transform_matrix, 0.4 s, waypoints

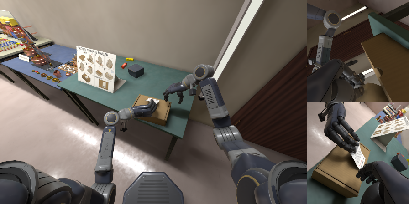R 529 -121 916, -2 -5 -100, 35 93 -5, 65, tips 15 7 124, 21 87 125, 4 87 126, -13 87 121, -27 88 110. L 503 9 909, 89 -40 -22, 40 92 -6, 0, tips 16 -42 124, 22 -52 126, 4 -53 124, -12 -46 120, -27 -49 109. Base. Head 0 49. Camera 111 0 1382, 66 0 -75, 0 -100 0
right matrix: -0.935 0.355 -0.017 0.529 0.355 0.934 -0.049 -0.121 -0.002 -0.052 -0.999 0.916; gripper: 0.065; thumb: 0.015 0.007 0.124; index: 0.021 0.087 0.125; middle: 0.004 0.087 0.126; ring: -0.013 0.087 0.121; little: -0.027 0.088 0.110
left matrix: -0.231 0.396 0.889 0.503 0.034 0.916 -0.400 0.009 -0.972 -0.063 -0.225 0.909; gripper: 0.000; thumb: 0.016 -0.042 0.124; index: 0.022 -0.052 0.126; middle: 0.004 -0.053 0.124; ring: -0.012 -0.046 0.120; little: -0.027 -0.049 0.109
base: 0.000 0.000 0.000
head: -0.001 0.850

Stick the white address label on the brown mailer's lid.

right matrix: -0.936 0.353 -0.015 0.529 0.353 0.934 -0.050 -0.116 -0.004 -0.052 -0.999 0.906; index: 0.021 0.086 0.126; little: -0.027 0.090 0.109
left matrix: -0.232 0.396 0.888 0.492 0.033 0.916 -0.400 0.013 -0.972 -0.063 -0.226 0.884; thumb: 0.017 -0.054 0.118; index: 0.020 -0.043 0.123; middle: 0.004 -0.050 0.123
head: -0.003 0.849
